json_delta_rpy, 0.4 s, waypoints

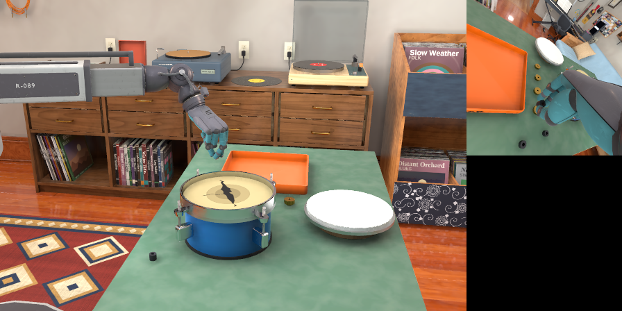R 726 -80 115, 0 0 -100, 62 -78 0, 6, tips 15 37 122, 24 59 122, 5 57 123, -8 29 64, -17 31 57. Base. Camera 443 -1351 592, 24 91 -35, 97 -25 0

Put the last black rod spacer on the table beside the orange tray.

{"arm": {"position": {"x": -31.7, "y": 74.9, "z": -55.4}, "rotation": {"roll": 0.6, "pitch": 0.5, "yaw": 0.1}, "grip": 0.00, "thumb": {"thumb_x": -0.1, "thumb_y": 10.3, "thumb_z": -3.8}, "index": {"index_x": -0.8, "index_y": -3.7, "index_z": -1.0}, "middle": {"middle_x": 0.0, "middle_y": -5.9, "middle_z": -2.9}, "ring": {"ring_x": -0.8, "ring_y": 0.3, "ring_z": -1.4}, "little": {"little_x": 0.1, "little_y": 0.4, "little_z": 0.5}}, "base": {"forward": -0.4, "left": 0.0, "turn_left": 0.0}}
